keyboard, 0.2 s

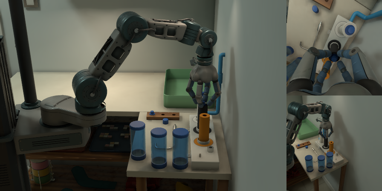R 222 646 1415, 0 100 0, 91 0 -42, 32, tips 0 -25 157, 26 0 157, 0 26 157, -25 0 157. Base. Camera 812, -1 40 92, 100 3 0

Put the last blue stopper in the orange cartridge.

> a4 r17 w4
